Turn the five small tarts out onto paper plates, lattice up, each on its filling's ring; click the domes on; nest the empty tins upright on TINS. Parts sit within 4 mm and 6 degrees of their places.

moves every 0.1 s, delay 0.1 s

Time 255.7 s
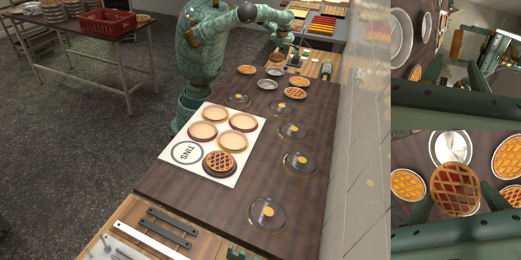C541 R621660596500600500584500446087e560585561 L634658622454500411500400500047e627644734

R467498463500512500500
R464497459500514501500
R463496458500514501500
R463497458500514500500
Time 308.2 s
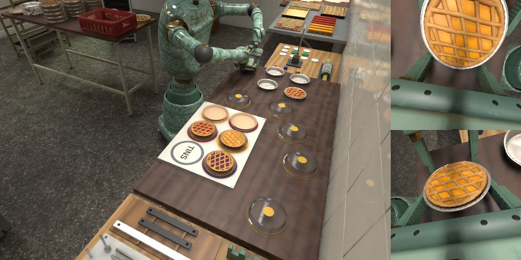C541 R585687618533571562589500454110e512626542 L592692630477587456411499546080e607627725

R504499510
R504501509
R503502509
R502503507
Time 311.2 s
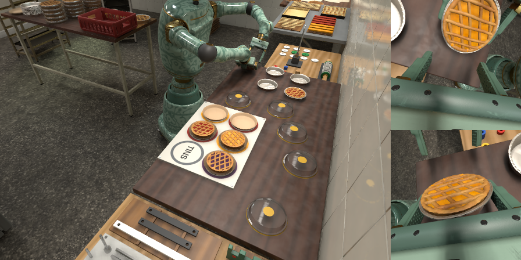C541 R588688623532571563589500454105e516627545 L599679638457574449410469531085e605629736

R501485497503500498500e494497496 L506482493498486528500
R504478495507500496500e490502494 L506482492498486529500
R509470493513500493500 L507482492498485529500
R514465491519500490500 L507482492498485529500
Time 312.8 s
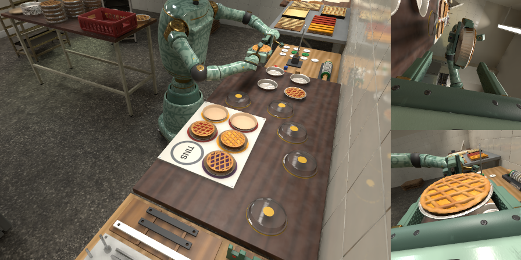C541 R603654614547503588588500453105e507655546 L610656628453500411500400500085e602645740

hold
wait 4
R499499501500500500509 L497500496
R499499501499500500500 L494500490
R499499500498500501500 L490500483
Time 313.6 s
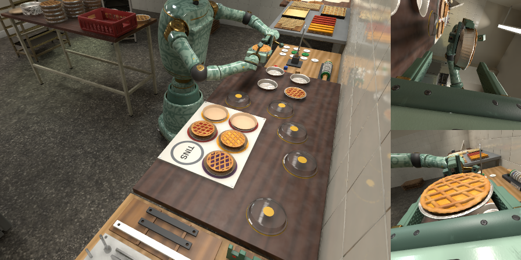C541 R603654614547504588588500453106e507655546 L609657626453500412500400500085e602646739

R499499500498500501500 L487500477
R499500500498500501500 L485501473
R500499500 L485501472
R500499500 L486501474
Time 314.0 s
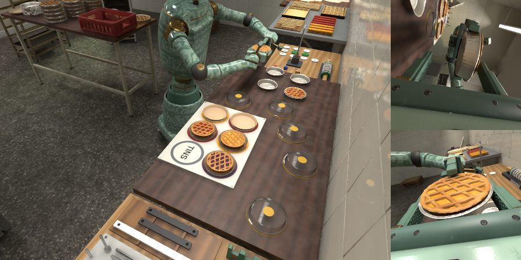C541 R603654614546507588588501453106e508653545 L603657615453500412500400500085e603648731

L488502478
L492503485
L495503491
L497503496
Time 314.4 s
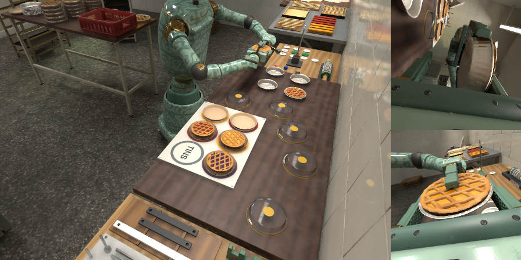C541 R603654614546507588588501453106e508653545 L600658608453500412500400500085e603650725

L498503499
R499498501501500502500 L498502500502500502500
R499498501503500505500 L497501501504500505500
R499498501505500510500 L496501502506500511500
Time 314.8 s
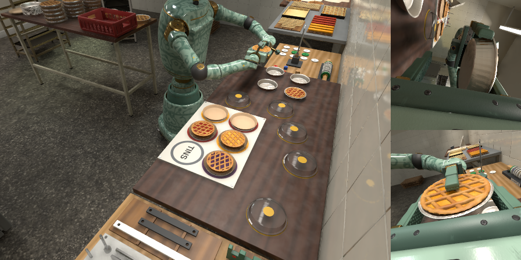C541 R602655614546507588588505453106e507653545 L599659608453500411504400498085e603650725

R499498501508500516500 L495500503508500516500
R499498501512499522500 L494499503512500522500e503488503
R499498501514499527509 L492498504515501527500e504485504
R499498502516500532500 L491496505517501532500e503485504
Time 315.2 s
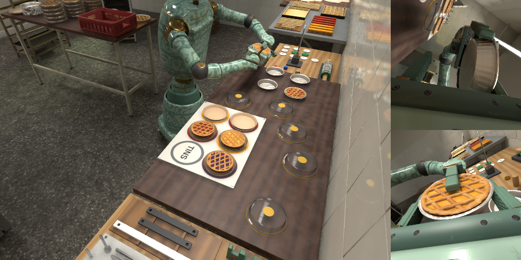C541 R602654614543506590581540458106e509650545 L597658609453500411535408482085e604646727

R498499502518500535500 L491494505518500536500e503484504
R498498501519500536500 L491492504519500538500
R498499501520500537500 L493491503519501538500
R499498501520500538500e503490498 L495489503519501537500
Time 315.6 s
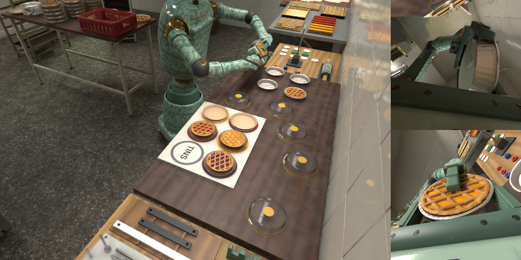C541 R602654614541503591546586476107e509647544 L593655610453500411576449460085e606639729

R499498501519499538500 L496488502519500537500
R499498500519499537500 L497488501519500538500
R498498501519499537500 L498488500519501538500
R498498501519499537500 L501488499519501538500
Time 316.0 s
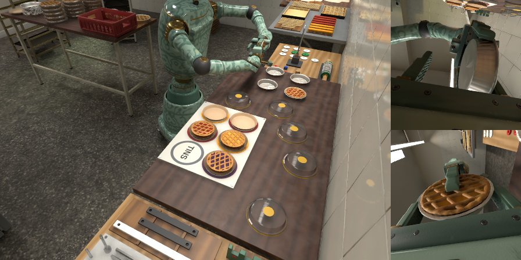C541 R601654614540499592491599505107e511644544 L592651611453500412588511453085e607630728

R499497501519500537500 L502488499519500537500
R500498501519500538500 L503489499519500537500
R500498500519499538500e503489499 L505490498519500538500
R500498500519499537500 L506491496519500538500
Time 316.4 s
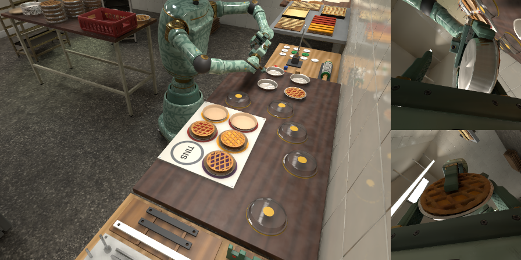C541 R601653615542495591440573532107e511640543 L594646610453500412565568466085e607621726

R500498500519500536500 L507492496518500537500e499477488
R500498500517500534500 L507494496517500534500e499480487
R500498500515499530500 L506495496515500529500
R500500500512500524500 L505497497512500524500
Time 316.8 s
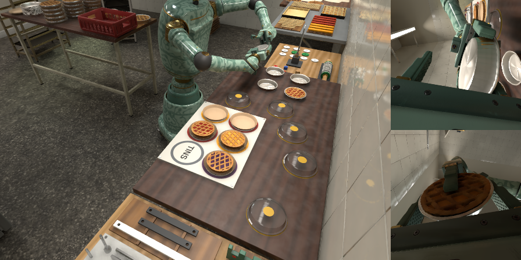C541 R602652614545493589414524545107e511636542 L597644608453500412521597489085e607613720

R500500500510500518500 L504498498509500519500
R499499500506500512500 L502498498506500513500
R500499501503499507500 L501498499504500507500
R500496501502499503500
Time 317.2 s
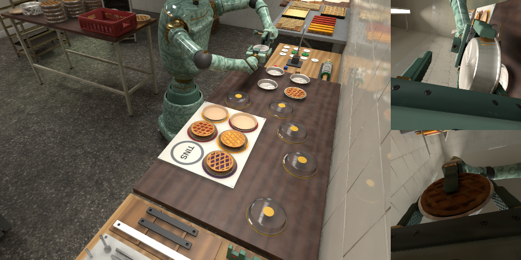C541 R602652614546493588412501547107e511634542 L599644607453501412501600500085e606611718

R499492501501500501500 L500499500
R499484501
R499479500
R499480500499500500509
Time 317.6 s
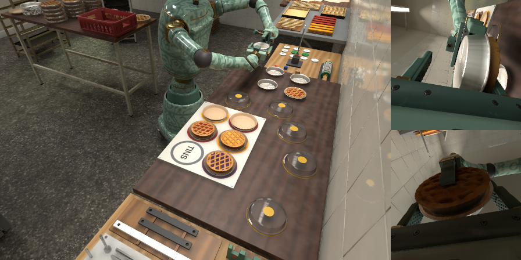C541 R602646614547493588412500547106e511631541 L599644607453501412500600500085e606611718

R499484501
R499491501
R499496500
R499499500501500500509
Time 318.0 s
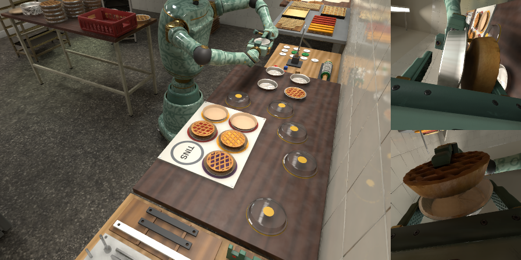C541 R602642614547493588412500547106e510629541 L599644607453501412501600500085e606611718

hold
hold
hold
R495500491e495495497
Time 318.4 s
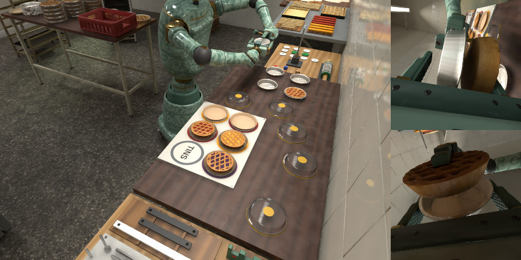C541 R602642614547493588412499547105e510629541 L599644607453501412501600500085e606611718

R490500480 L499499501500500501497
R483499468
R477499458 L499499500500500500497
R475499454
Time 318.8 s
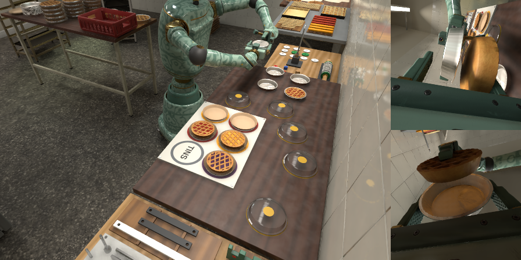C541 R595642601547493588412499547105e501627537 L599644607453500412500600500079e606611718

R476500455499499499500 L499499500500500500497
R481500464498500496500
R487499476496500492500 L500499500500500500497
R493499488492501485500
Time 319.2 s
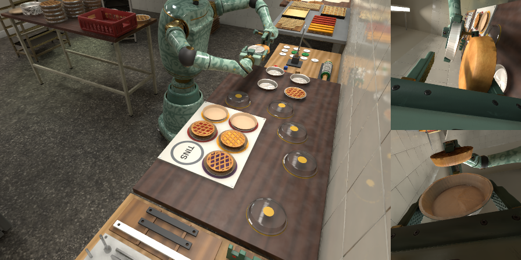C541 R587642585547492588412506547105e491627534 L599644607453500412500600501073e606611718

R498500497488502478500e498503500 L499499501500500500497
R499500500485503470500 L500500503
R499499501481503463500 L501501505499500500497
R499500500479504459500 L503502508e501507509
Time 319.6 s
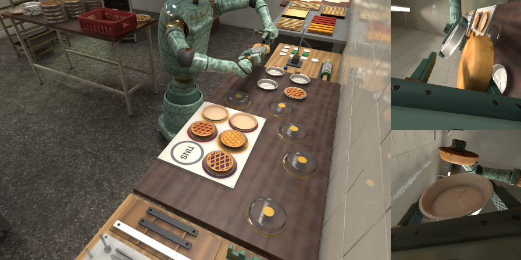C541 R586642585546493588427553543105e490630534 L599644608453500412500600500068e606611719

R500500500478504457500 L504502512500500500497e501508513
R500501502476504456500 L506503518
R500502505475504456500e499507501 L507504522500500500497
R500506509473503457500 L509506526
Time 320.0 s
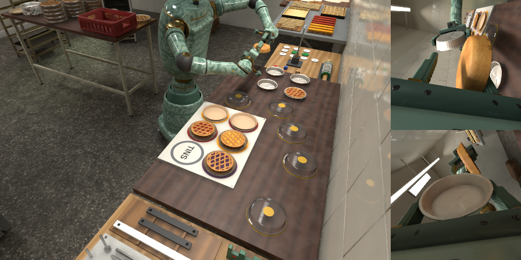C541 R586643585547494588480596517105e489635534 L602646615453500412500600500062e606613725

R500511513471501459500 L511507528500500500497e498511523
R501516517469500460500 L512508531
R502518522467498461500 L512507532500500500497e496510524
R502522526465495462500 L511507531e495510523
